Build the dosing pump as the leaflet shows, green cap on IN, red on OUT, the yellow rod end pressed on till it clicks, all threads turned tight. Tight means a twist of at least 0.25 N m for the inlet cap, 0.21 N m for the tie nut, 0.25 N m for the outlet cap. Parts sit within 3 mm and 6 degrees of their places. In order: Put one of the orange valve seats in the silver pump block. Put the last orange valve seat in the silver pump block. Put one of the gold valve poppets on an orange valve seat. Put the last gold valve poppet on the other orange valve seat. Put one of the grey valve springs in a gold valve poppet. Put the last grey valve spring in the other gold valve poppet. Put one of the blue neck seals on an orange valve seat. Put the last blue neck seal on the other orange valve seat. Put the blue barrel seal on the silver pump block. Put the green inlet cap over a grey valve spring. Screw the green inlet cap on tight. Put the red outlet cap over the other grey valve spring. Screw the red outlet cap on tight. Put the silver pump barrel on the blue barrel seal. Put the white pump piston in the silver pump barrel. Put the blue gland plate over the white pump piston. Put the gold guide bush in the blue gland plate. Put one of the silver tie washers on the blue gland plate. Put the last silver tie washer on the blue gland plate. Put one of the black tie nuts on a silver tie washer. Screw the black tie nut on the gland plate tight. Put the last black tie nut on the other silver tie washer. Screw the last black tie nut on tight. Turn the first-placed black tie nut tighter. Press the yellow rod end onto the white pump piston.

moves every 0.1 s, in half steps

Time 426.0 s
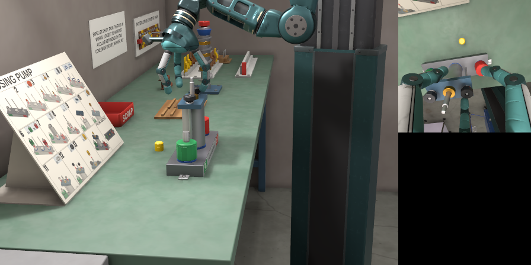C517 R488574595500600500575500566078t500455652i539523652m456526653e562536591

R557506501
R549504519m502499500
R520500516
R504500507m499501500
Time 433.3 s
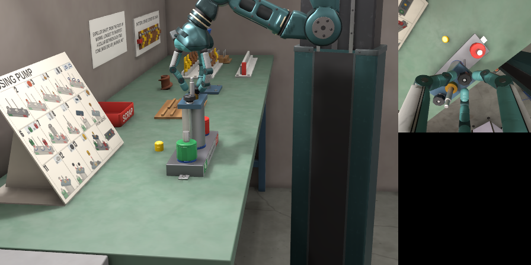C517 R497572596500600500599500512036t500473652i522513652m477513652e576537587

R497462495500466500500
R493460488500452500500
R489458481500444500500
R487462473500440500500
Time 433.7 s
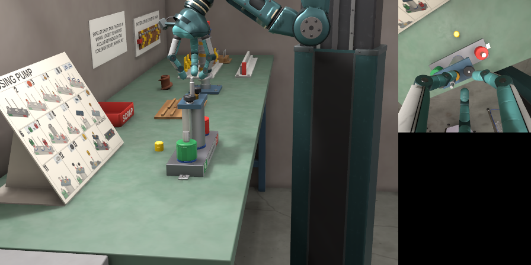C517 R495564592499600501588500547036t500473652i522513652m477513652e570537589

R484466466502438499500
R484476459502440499500
R489488454501440497500
R495502453501440497500
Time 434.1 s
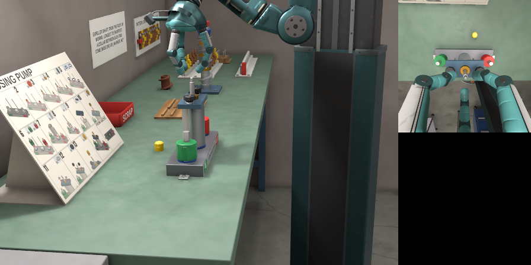C517 R492559583500600502558498581036t500473652i522513652m477513652e560536590

R497514454499440498500
R500526459499440498500
R503536469499440498500
R503542480497442499500
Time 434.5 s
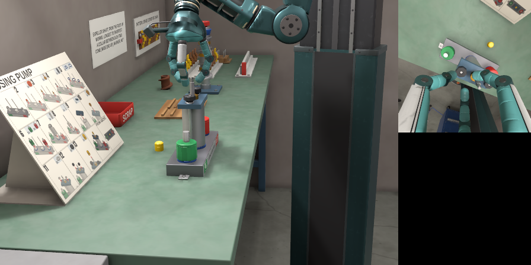C517 R493566575500600502517498599036t500473652i522513652m477513652e556535589

R501542490497446499500
R500540496497458499500
R499538498497478499500
R500528500
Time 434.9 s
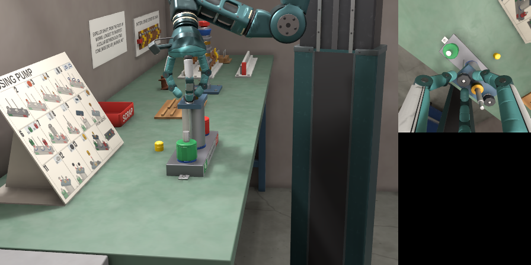C517 R493574574500600500491500600036t500473652i523513652m477513652e554535589

R503514501500498500500
hold
R500500500
hold
Rt500505500i497498500m504498500
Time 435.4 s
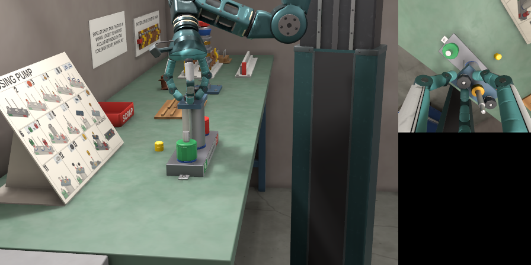C517 R493575574500600500491500600036t500474652i522513652m477513652e555535589

hold
Rt500505500
Rt500499500i497498500m504498500
Rt500499500i497498501
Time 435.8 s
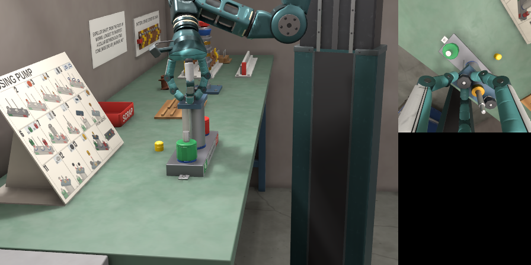C517 R493575574500600500491500600029t500477653i519511652m480511652e555535589

Rm499500500
Ri496498500
Ri495497500
Rt500501500i499499500m501500500
Rt500507498i492495496m508495497
Rt500511496i487493493m514492494
Rt500511495i486492492m514492493
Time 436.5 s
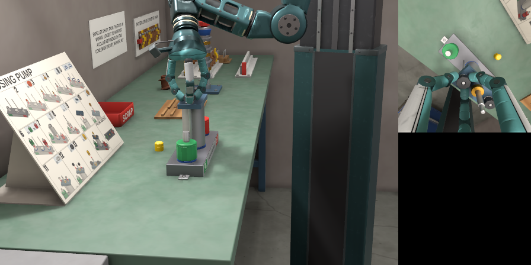C517 R493575574500600500491500600024t500478653i515509653m481511652e555535589

R502500499500510500500t500513494i484491490m516491492
R500498500500528500500t500514493i481489488m518490490
R500498500500542500500t500515493m519489489
R502498499500546500500t500517492i478488486m522488487
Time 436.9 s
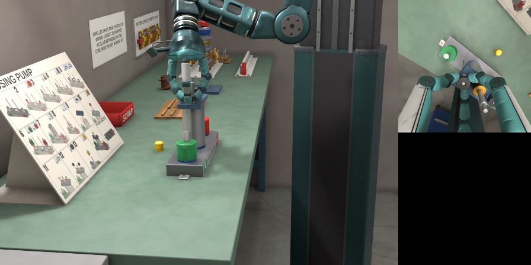C517 R493575574501600500509500600022t500479651i514508652m481511652e558536589

R502498499500546500500t500518491i477487484m525486485
R502498499501548502500i476486483m526486484
R504498498501548502500t500518491
R502498499500548500500
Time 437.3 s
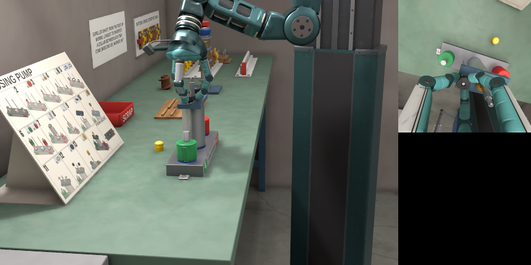C517 R493575575500600501542499591022t500480651i514508652m482511652e563536588

R502498499500540500500
hold
hold
hold
Rt500510495i486492492m516492492
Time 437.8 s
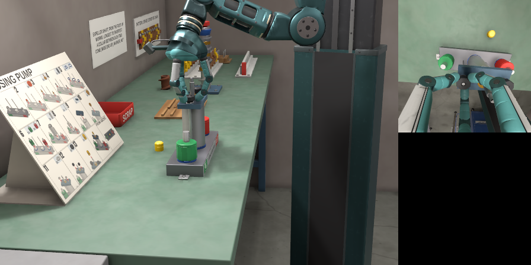C517 R493575575501600501556499583022t500480651i514508652m481511652e566537588

Rt500501500i499499500m502499500
Rt500499500i501500500m499500500
R501498497t500499500i501501500m499501500
R501498497500502500500t500498499i501501499m499501499
Rt500497499i501501499m498501499
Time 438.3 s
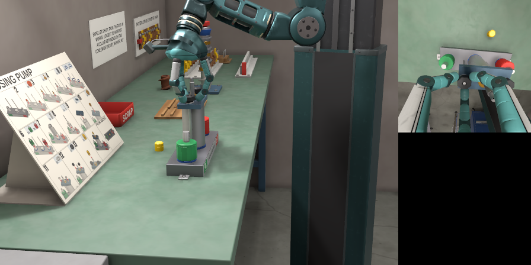C517 R493575574501600501557499582028t500478651i518510652m479512652e566537588

Rt500497500i501501499m498501500
Rt500499500
R500500500500494500500
R500500500500478500500
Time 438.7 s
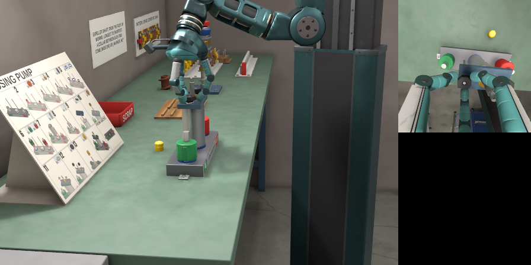C517 R493575574501600501554499584031t500476651i518511652m478513652e566537588

R500500500500464500500
R500500500500452500500i502501500
R500500500500446500500t500499501i504502501
R500500500500444500500t500498501
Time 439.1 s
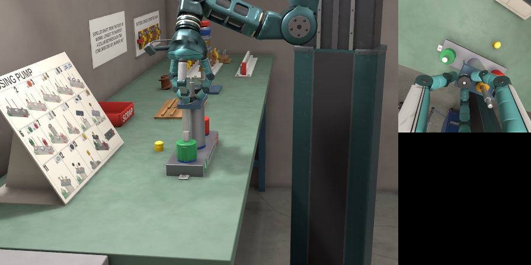C517 R493575574500600501520499598033t500475652i521512652m478513652e561536588

R502500499499448498500
R502498499499456498500i502501500
R500498500500468500500
Rm499501500
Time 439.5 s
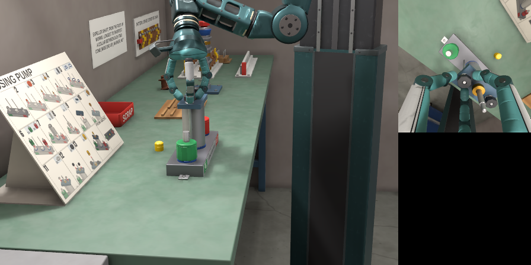C517 R493575574500600501491499600035t500474652i523513652m478513652e555535589

hold
hold
Rt500504500i496498500m504498500
hold
Ri496498500
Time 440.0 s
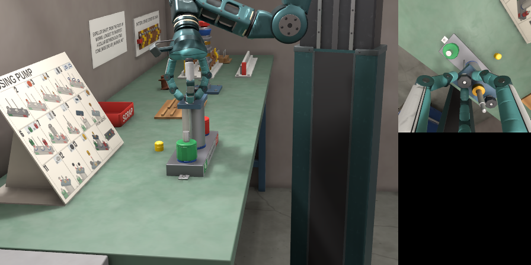C517 R493575574500600501491499600031t500477652i521512652m479512652e555535589

Rt500504500i496498500m504498500
Ri496498500m504498500
Rt500501500i496498500m501499500
Rt500506498i491495496m508495496
Rt500514493i482490489m518490489
Rt500518491i478487485m523487486
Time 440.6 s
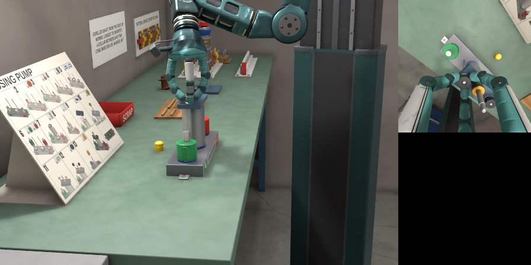C517 R493575574500600501492499600023t500480652i517510652m482510652e555535589

Ri479488487
R502498499500508500500i479488487
R502498499500526500500t500518491i477487485m524486485
R502498499500540500500t500518490i476486484m525485484
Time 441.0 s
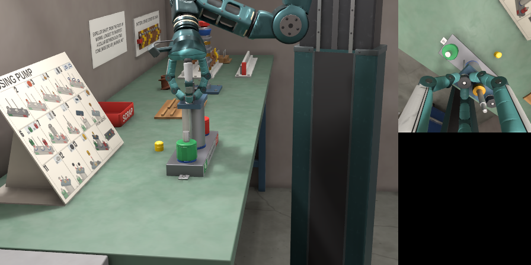C517 R493575574500600501500499600022t500481651i517510652m482510652e556535589

R502498499500548500500
R502498499500548500500
R501498497501548502500
R501498497501550502500
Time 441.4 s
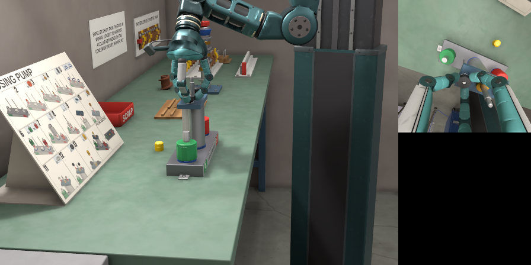C517 R493575574501600501533499594022t500480651i517510652m483510652e562536588

R501498497498550501500
R499498498498540501500
R498498496501522502500t500520490m523486485
hold
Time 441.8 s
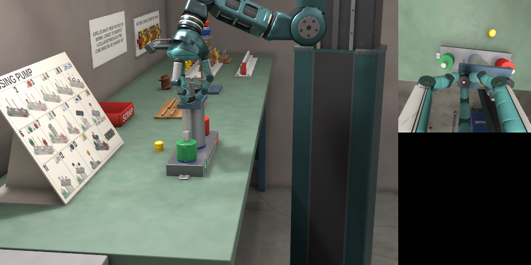C517 R494575574501600501556499583022t500479651i516509651m484509651e566537588

hold
R499500498500500500500
hold
R499500498
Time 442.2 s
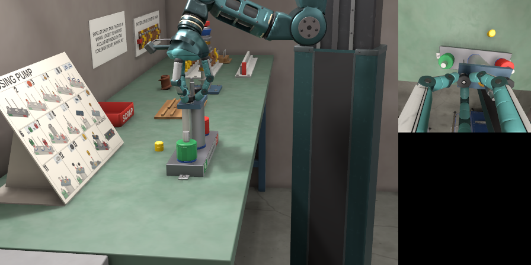C517 R494575574500600501556499583022t500480651i516509651m484509651e566537588

Ri477486485m522486486
R500500500500500500500
Ri477486485m522486486
Ri478486485m521486486
Ri478486486m521486486
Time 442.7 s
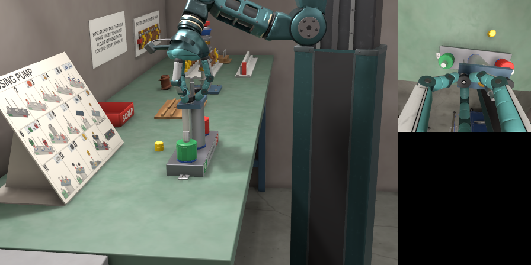C517 R494575574500600501555499584022t500479652i516509651m484509651e566537588

Ri478485486m521486486
Rt500511496i488492494m511492494
Rt500501500i499500500m501500500
Rt500499500i501500500m499500500
Rt500499500i501501500m499501500
Rt500499499i501501499m499501499
Rt500498499i502501499m498501499
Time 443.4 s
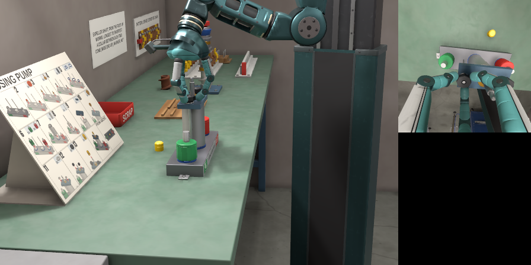C517 R494575574500600501556499583027t500477652i518511652m482511652e566537588

Rt500497499i503501499m498501499
Rt500498500i502501500m498501500
R499500498500494500500i502501501m497502501
R498498496500480500500i502501501
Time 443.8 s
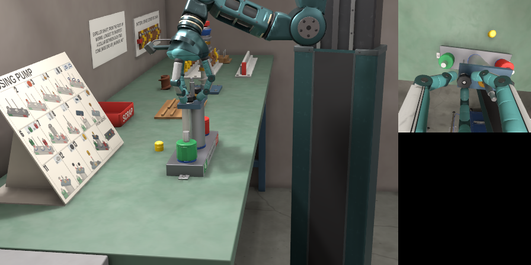C517 R493575574500600501553499585033t500474652i521512652m479512651e566537588

R496498497500464500500t500499501i502501501
R497500499500452500500m498501501
R498500501499446498500
R498500501499444498500i501501500
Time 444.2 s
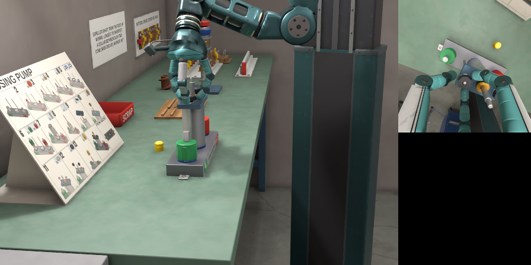C517 R493575574500600501519499598036t500473652i522513652m477513652e560536588

R498500501500450500500
R500500500500458500500
R500498500499470498500
hold
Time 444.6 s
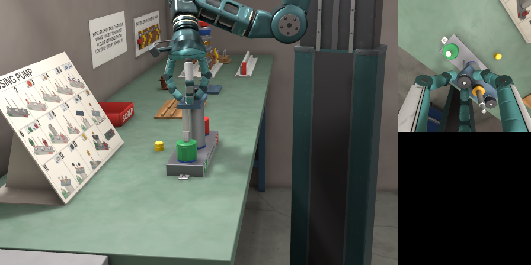C517 R493575574500600501491500600036t500473653i523513652m477513653e555535589

R500500500500498500500
hold
hold
Rt500505500i496498500m505497500
